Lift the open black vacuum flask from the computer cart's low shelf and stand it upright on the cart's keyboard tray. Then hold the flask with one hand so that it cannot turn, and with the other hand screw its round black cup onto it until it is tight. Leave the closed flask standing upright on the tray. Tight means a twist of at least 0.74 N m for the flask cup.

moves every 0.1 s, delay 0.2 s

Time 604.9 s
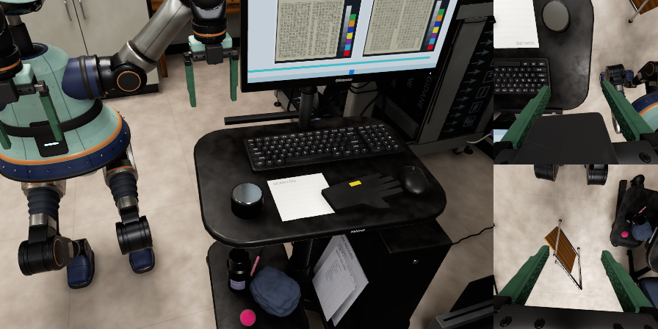C541 R396616396500600500596500528080e334572427 L480616434500600500404500472080e466576503

hold
R500497500 L500497500
R500490500e500491500 L500490500e500491500
R500483500e500482500 L500482500e500482500
R500476500e501478500 L500476500e499477499
R500475500e501480500 L500476500e499478499
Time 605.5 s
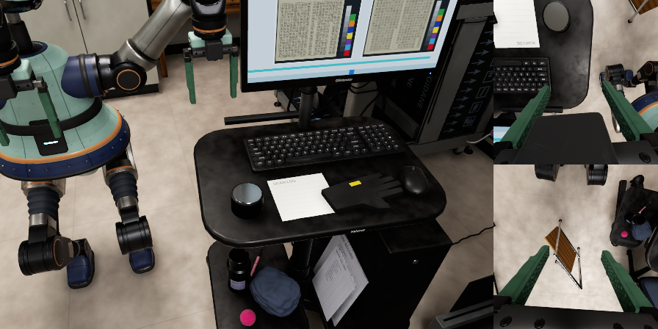C541 R396612396500600500596500529080e334569427 L480612434500600500404500472080e465572502

R500478500e501480500 L500478500e500479499
R500481500e500480500 L500480500e500480500
R500485500e499479500 L500485500e501481501
R500492500e498485499 L500493500e502488502
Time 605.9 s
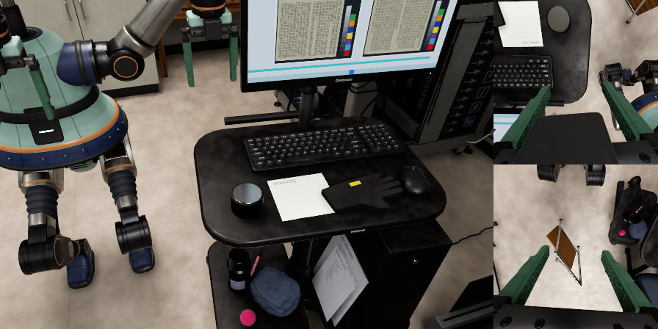C541 R396602396500600500596500529080e334560427 L480602434500600500404500472080e465563502

hold
hold
hold
hold
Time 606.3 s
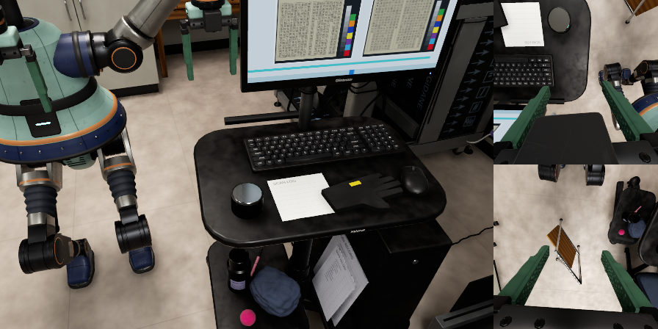C541 R396600396500600500596500528080e334556427 L480600434500600500404500472080e466560503

R502502502502501499500 L498504499499501499500
R504506504505503498500 L495511497497501498500
R507511507509506497500e499509486 L490521494494502497500
R511516510512508496500e499512482 L486529492491503496500
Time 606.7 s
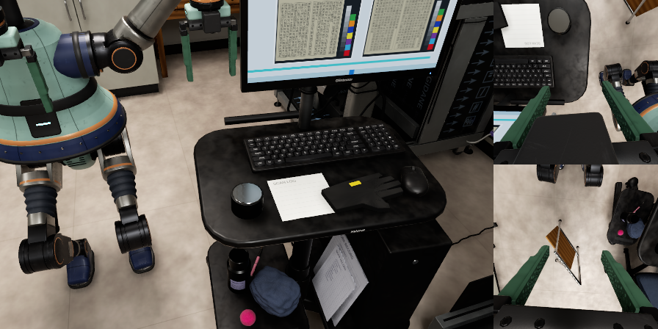C541 R397601397501600504596498527080e334556426 L479602434502600498404501473080e466560504

R514521513516511495500 L483538489489505494500
R517524516519513494500 L479545486487506494500
R519526517521514493500 L475550484485508497500
R521526517522514492500 L473551483484509500500
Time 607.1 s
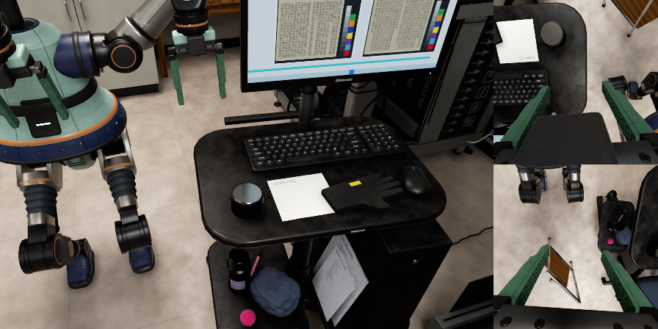C541 R404611403512595529599485506080e333562418 L471621428510597479402505479080e470567512

R521525516523515492500 L471550481484510503500
R519524514523515493500 L470549480485512505500e519532502
R517521513522515493500 L470549480485513507500e519536499
R517517511522515493500 L469549481485513508500
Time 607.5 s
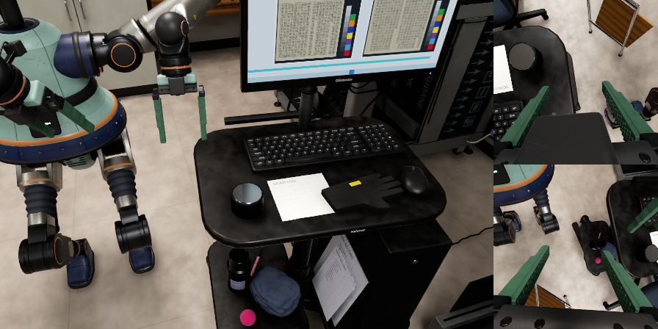C541 R411621409529581551596478482080e329571408 L461640421503591459400500492080e478580515

R515513508522515493500e487520482 L469547481485512509500
R513510505523515494500 L470546482486509510500
R512508504523514494500 L472543484487504510500
R512507502522514494500 L475539486488498511500
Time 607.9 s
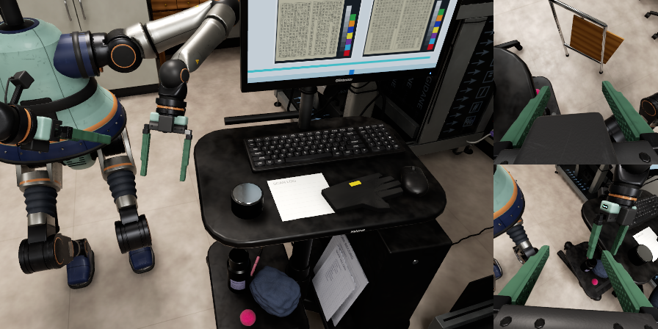C541 R418627413549557566586480453080e323580400 L448661413483579441401487511080e486599512

R513506501521514494500 L477536489490491512500
R512506500521513493500 L478533490492486514500e486581509
R511506499518511494500 L481530492494481515500e473584513
R509505499514509495500 L486528494495477514500
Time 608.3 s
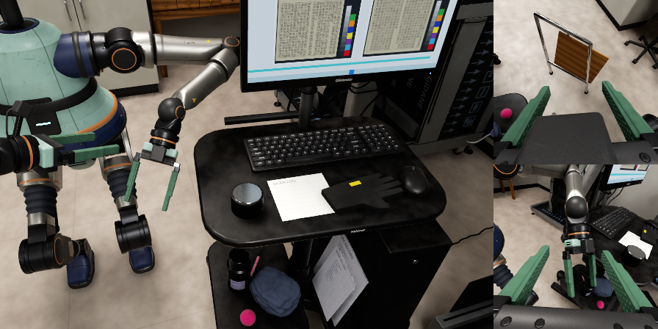C541 R424631414569526568571494430080e318594393 L436680408478564426405467500080e485632513

R507503500510506496500 L493528497496476512500
R504502499506504498500 L501530499498475508500
R502501500503502499500 L512532502501475503500
L520534506504474500500
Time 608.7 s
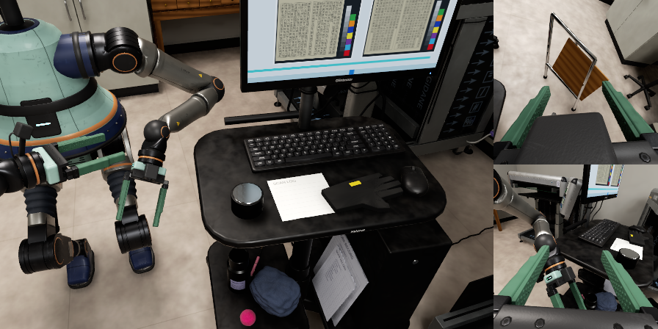C541 R427632414575515565565500424080e315602391 L434692407494559419416454473080e465662521

L530535511507474496500
L536536514509474493500e460521500
L539536515510474491500e465518494
L540536516511474491500e467518488
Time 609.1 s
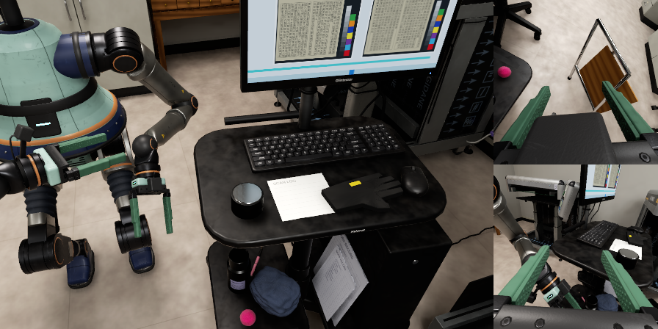C541 R427632414575514564565500424080e315603390 L446707413527565429431462439080e444675524

L540537517511474491500e469517483
L540536517511474491500e473515478
L537534517510474492500e477513474
L535531517510476492500e483510471
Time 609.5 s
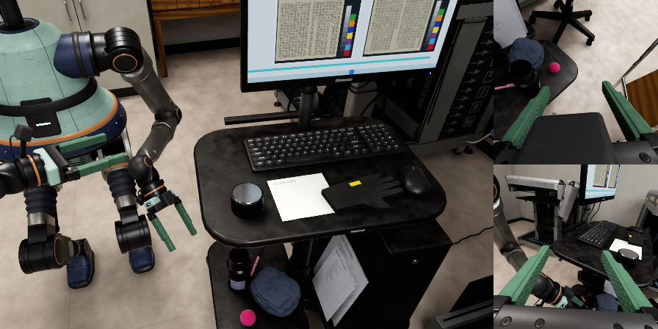C541 R427632414575514564565500424080e315603390 L462723421558569457456482412080e431682517

L529527515509479493500e489507473
L523522512507483495500
L516516509505488496500
L510509506503493498500
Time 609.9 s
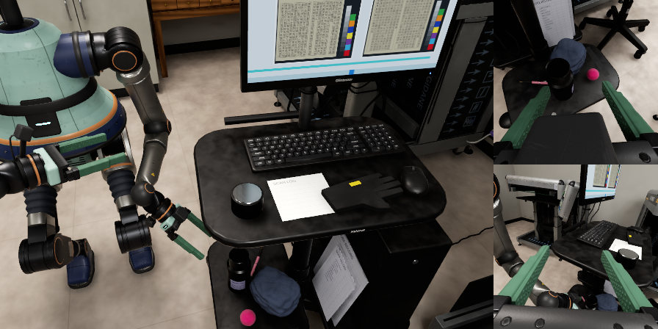C541 R427632414575514564565500424080e315603390 L475735428574566487485497401080e426686506

L505504503501497499500
hold
hold
hold
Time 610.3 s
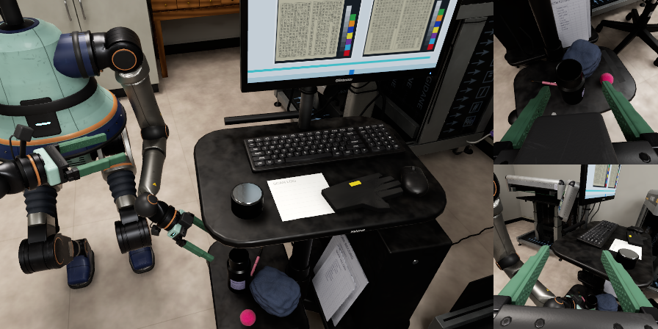C541 R427632414575514564565500424080e315603390 L477737430576564493492500400080e425686503

L503503501
L507507502
L513511504
L519516505
L524521504
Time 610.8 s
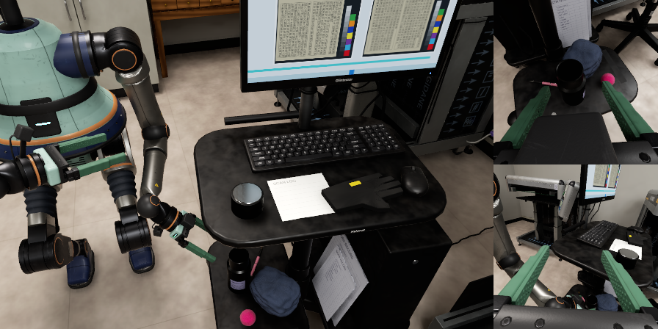C541 R427632414575514564565500424080e315603390 L480740431576564493492500400080e426686503

L527524503
L528523501
L526522498
L521518498
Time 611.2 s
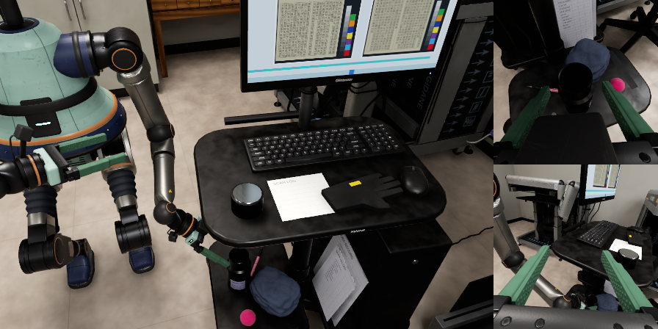C541 R427632414575514564565500424080e315603390 L492750433576564494492500400080e431685501

L516514499501500500500
L510509499
L506505499
hold
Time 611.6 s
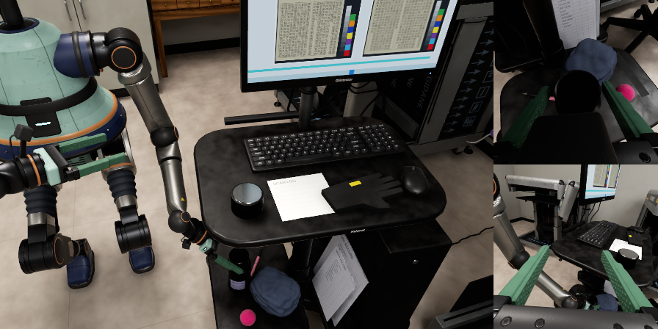C541 R427632414575514564565500424080e315603390 L499756432576564494492501400080e434685495

hold
L500500500
L500500500500500500460
L500500500500500500460
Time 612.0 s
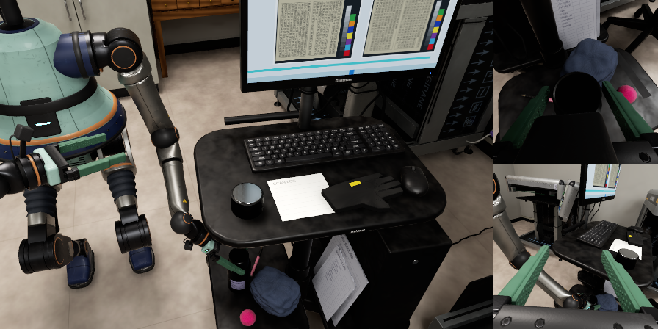C541 R427632414575514564565500424080e315603390 L500757432576564494492500400080e435685495

L500500500500500500460
L500500500500500500460
L500500500500500500490
L500500500500500500490
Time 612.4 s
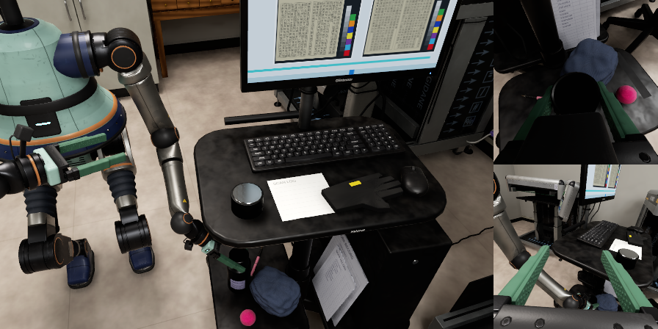C541 R427632414575514564565500424080e315603390 L500756432576564494492501400061e435684495

L500497500499500500490
L500492500
L500483500500500500500
L500474500
L500472500e505498511
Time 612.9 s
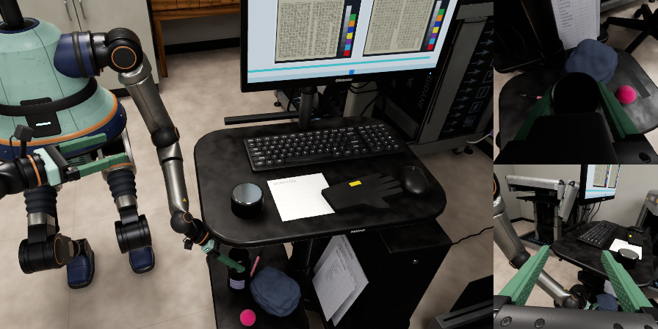C541 R427632414575514564565500424080e315603390 L500754432576565494492500400061e435685497

L500478500
L500487500
hold
hold
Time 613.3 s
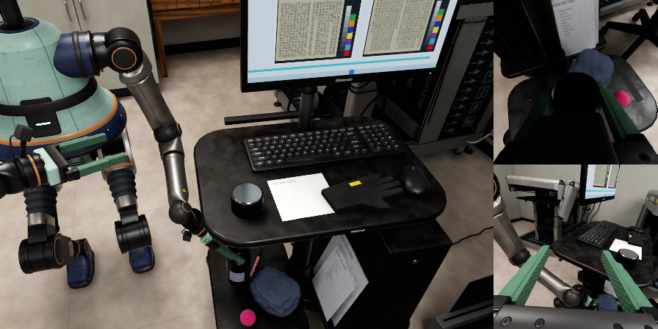C541 R427632414575514564565500424080e315603390 L499745432576565494492500400061e436684501

L500499500
hold
L498497499500501500500
L494494497500503500500
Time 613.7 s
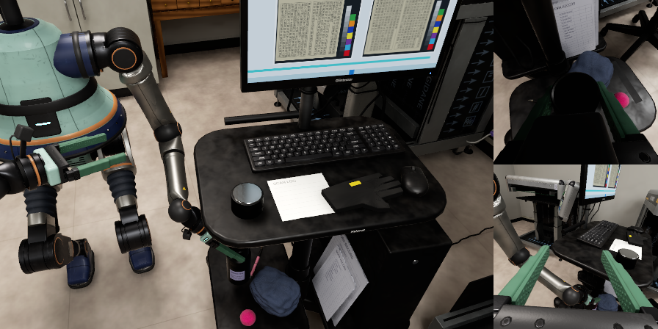C541 R427632414575514564565500424080e315603390 L500744432576564494492500400061e436684501

L487489493500507500500
L480483489499511500500
L472477485500515499500
L465471481500519499500
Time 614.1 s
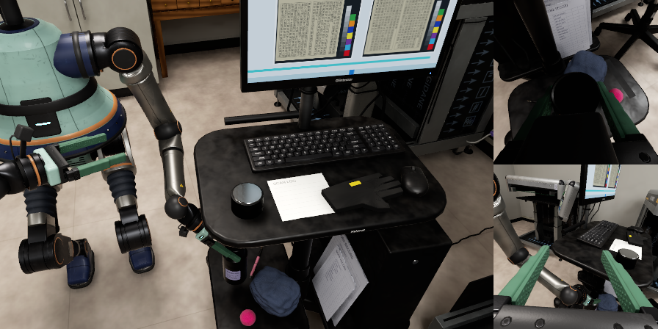C541 R427632414575514564565500424080e315603390 L495740429575565486482500402061e436684504

L460467479500522500500e507495518
L458465479500523499500e511494515
L456464477499524499500e512494510
L456464477499524499500e513494506
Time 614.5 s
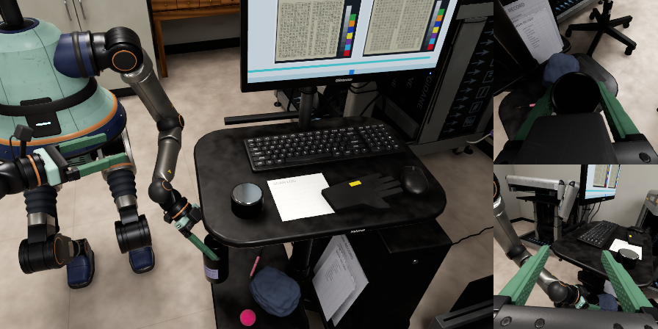C541 R427632414575514564565500424080e315603390 L476725418566565461448501414061e438682512

L459463479499524499500e517493502
L462462480500524499500e521491499
L467460481500525500500
L472458483499526500500
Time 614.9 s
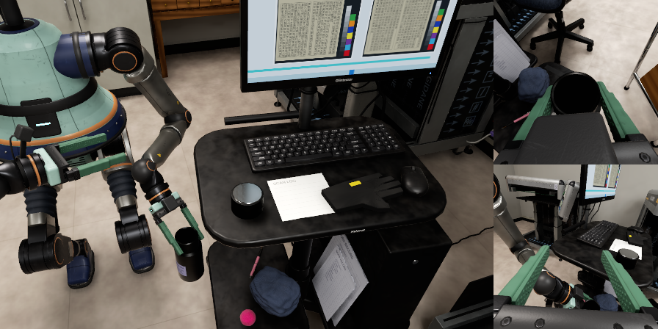C541 R427632414575514564565500424080e315603390 L461711410550565443424501435061e445679513

L477457485499527499500
L482455486499528499500
L486453489500528499500
L489453492500526499500
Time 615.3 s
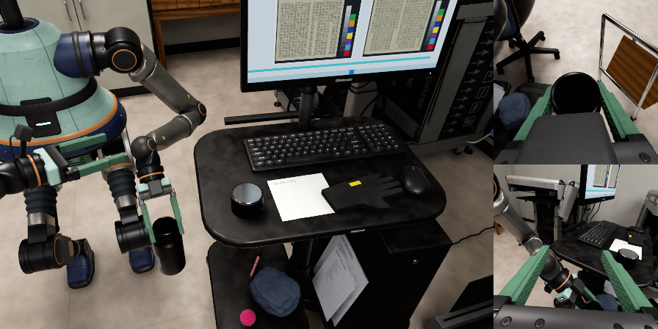C541 R427632414575514564565500424080e315603390 L450693402523565427405500469061e461670510

L493453495499523499500
L498451498499519499500
L504449503500515499500
L508448507500511500500
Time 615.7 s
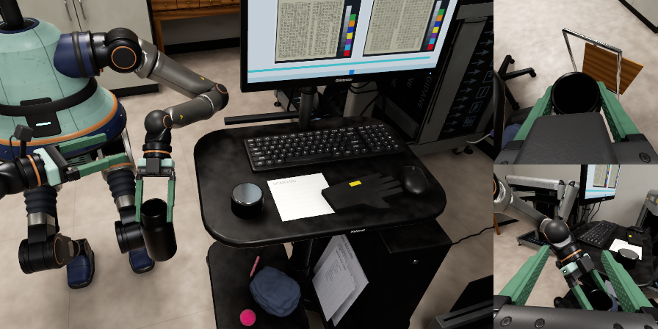C541 R427632414575514564565500424080e315603390 L447672399497565424400500504061e478651507

L512447510499509500500
L514446511499507499500e509466510
L517449512499504499500e502489506
L521454514
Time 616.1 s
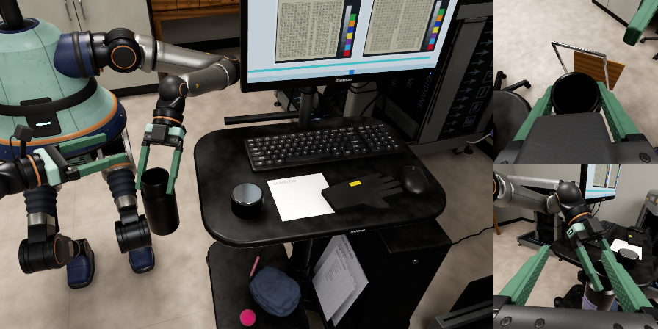C541 R427632414575514564565500424080e315603390 L450649403485565425402500520061e485632511

L528463517499495500500
L535471520499489500500
L541482524500484500500
L546491527500480501500
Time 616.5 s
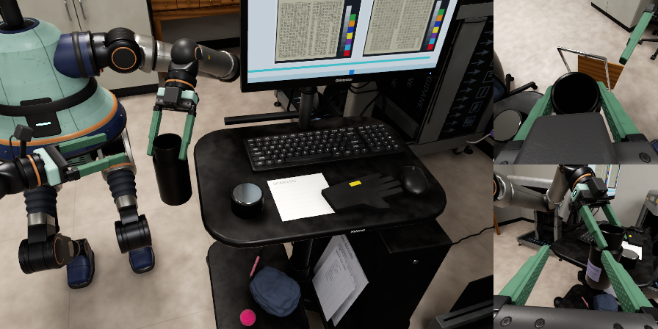C541 R427632414575514564565500424080e315603390 L463632413491564424401501512061e484636512

L546499527499478501500
L541506524499479500500
L532510519500483500500
L523513513500488501500
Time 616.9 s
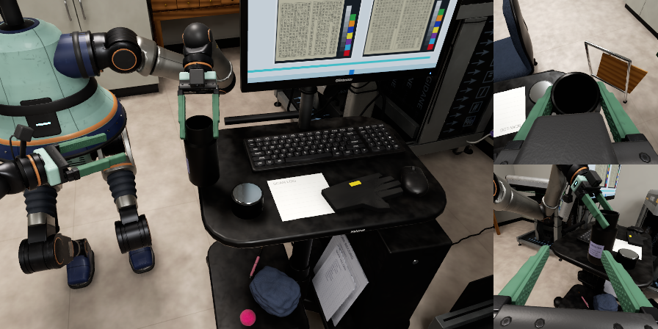C541 R427632414575514564565500424080e315603390 L478632423511564424401501487061e478647515

L515514508500492501500
L507514504
L502512501
L500510500
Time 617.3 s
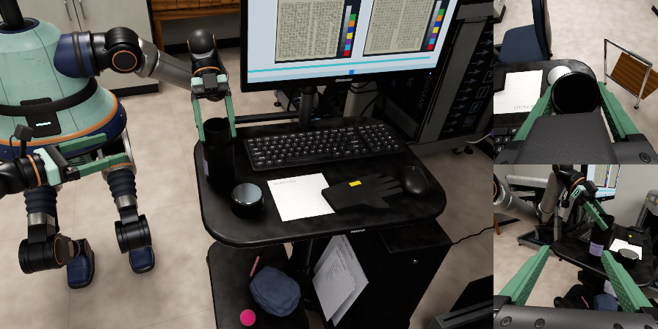C541 R427632414575514564565500424080e315603390 L485638427519564426403501475061e473654518

L500506500
L500504501
hold
hold
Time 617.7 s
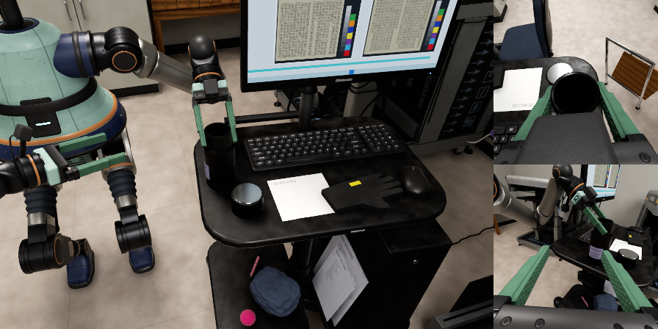C541 R427632414575514564565500424080e315603390 L485640427520564426403500475061e472656518

hold
L500502501
L500500501500500500519
L500499501
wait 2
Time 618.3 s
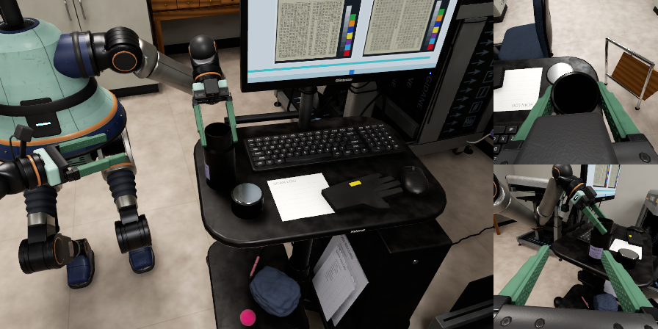C541 R427632414575514564565500424080e315603390 L485640427519564425403500475075e471656518

hold
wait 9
L501500500500500500460
L501500500500500500460
L500500500500500500460
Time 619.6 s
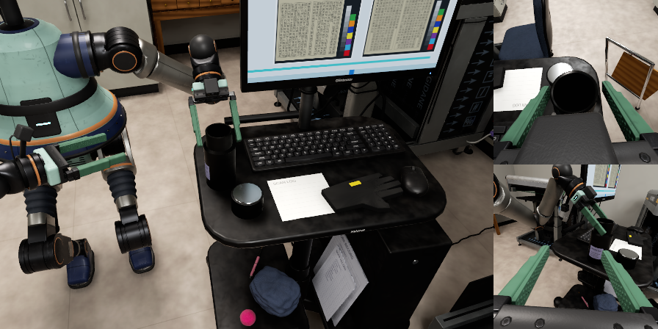C541 R427632414575514564565500424080e315603390 L485640427519564426403500475080e472656518

L500500500500500500460
L499500500500500500460
L499500500500500500490
L500497500500500500490
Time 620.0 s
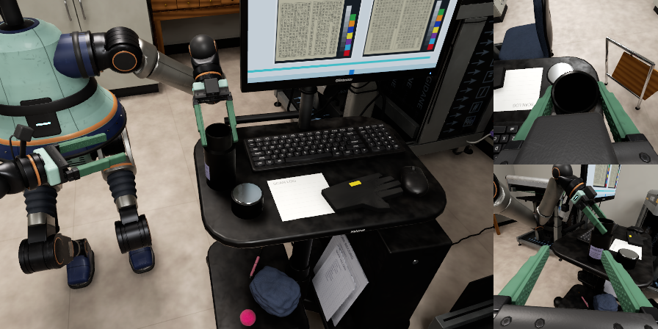C541 R427632414575514564565500424080e315603390 L485640427520564426403500475061e472656518

L500492500500500500490
L500483500
L501475500
L501473501
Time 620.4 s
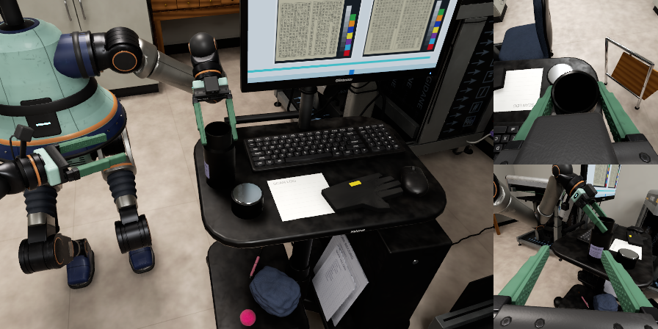C541 R427632414575514564565500424080e315603390 L485636427519564426403500475061e474653517

L500478501
L500487500
L501494500
hold
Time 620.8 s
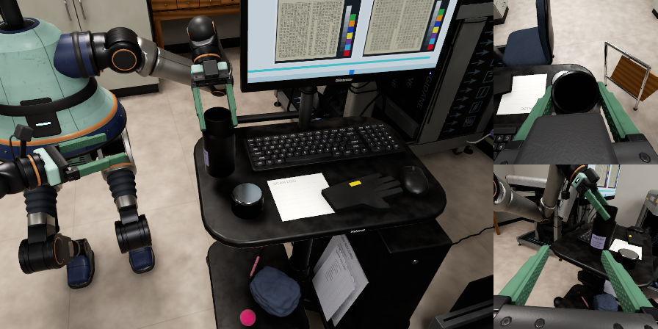C541 R427632414575514564565500424080e315603390 L485628427519564425403500475061e479646515

hold
hold
L495500500500503500500
L489500501500506500500
R502500501 L481500501500510500500
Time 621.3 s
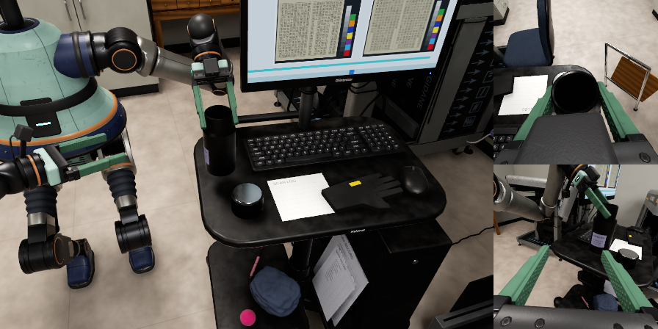C541 R427632414575514564565500424080e315603390 L484628427518564425403500477061e479646515

R504501504 L473501502500515500500
R507502507 L464502502500521500500
R510503510 L457502503500525500500
R514503512e513499503 L454502504500526500500
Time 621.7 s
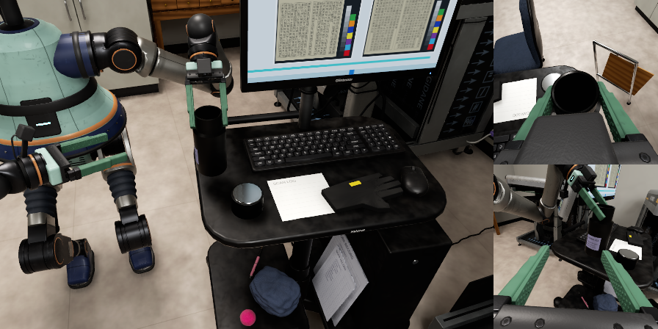C541 R428632415575514564565500424080e317604391 L476628428505564423400500494061e478649514

R517504514 L456503505500526500500
R518504515 L462502505500523500500
R518505515 L469501504500518500500
R515504513 L478501503500513500500
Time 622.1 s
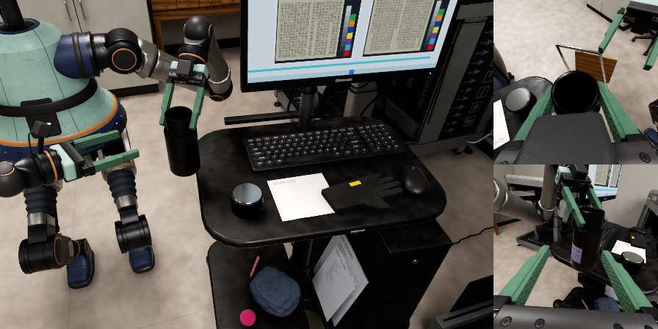C541 R435634421575514565565500424080e323604392 L455629429473564428406500535061e478650512

R512503510 L486500502500508500500
R508502507 L493500501500504500500
R505501504 L498499500
R503501502
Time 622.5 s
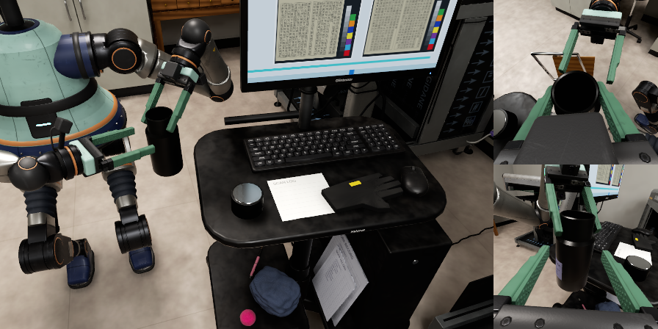C541 R441635426575514564565500424080e328606393 L448630430463564432412500548061e478649511

hold
hold
hold
R500500501
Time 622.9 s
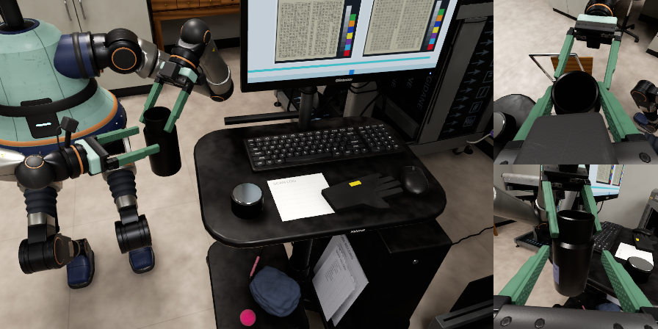C541 R442636426575514564565500424080e329607393 L448630430463564432412500548061e478649511

R501501504
R504502507
R506503509
R508503510
R510503511
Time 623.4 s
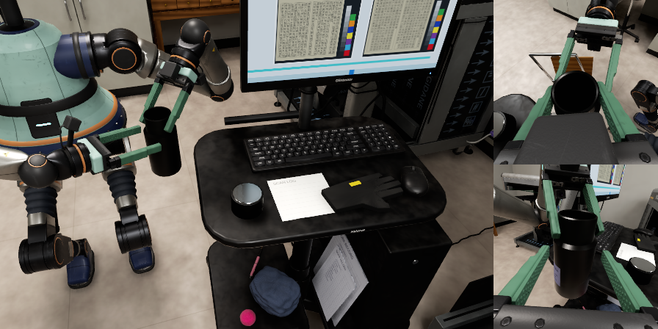C541 R443637428575514564565500424080e330607394 L448630430463564432412500548061e478649511

R512502510
R512502510
R511502510
R510502510
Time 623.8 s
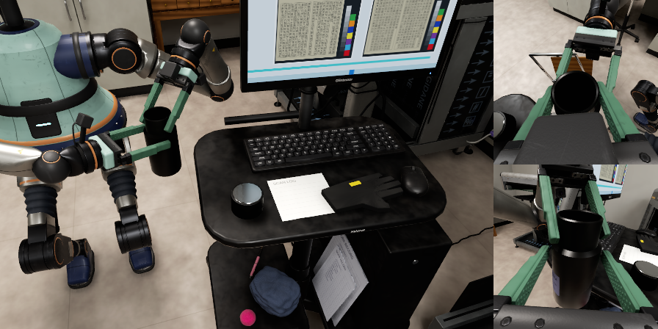C541 R448638433575514564565500424080e335609396 L448630430463564432412500548061e478649511

R508502507e509500504
R505501504e506498503
R503500501
R501500501
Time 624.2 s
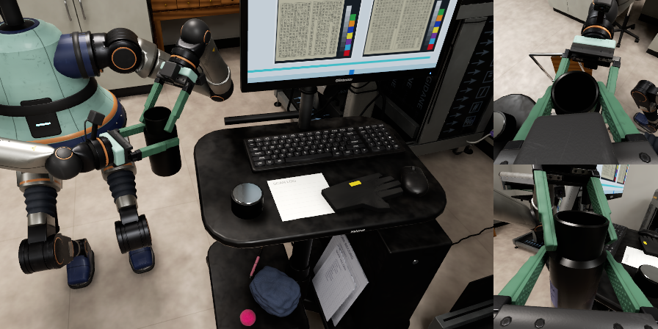C541 R451638436575514564565500424080e338609397 L448630430463564432412500548061e478649511

hold
R499500500500500500460
R500500500500500500460
R500500500500500500460
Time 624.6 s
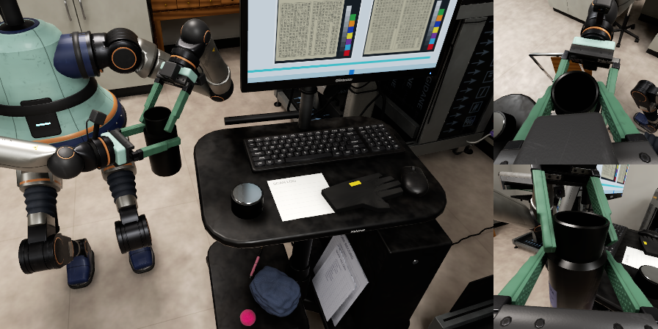C541 R452638436575514564565500424076e338609397 L448630430463564432412500548061e478649511

R500500501500500500490
R500500500500500500490
R500500500500500500490
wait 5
L500500500500500500519
hold
hold
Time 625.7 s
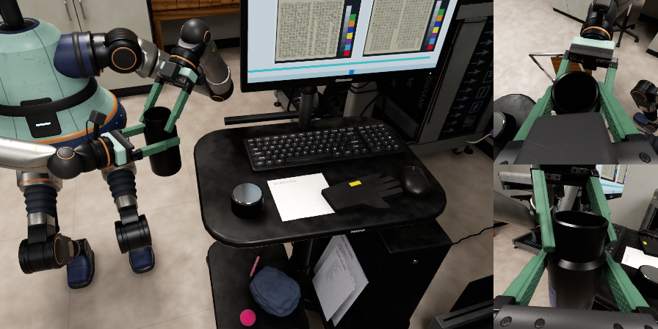C541 R452638436575514564565500424075e338609397 L448630430463564433412500548061e478649511

hold
hold
hold
L500500501
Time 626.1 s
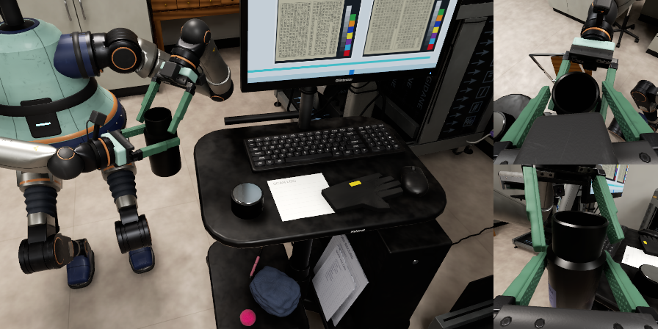C541 R452639436575514564565500424075e339610397 L448630430463564432412500548080e478649511

L501498503
L503494506
L506490510501499500500
L508487512502498500500
L509484511505495501500
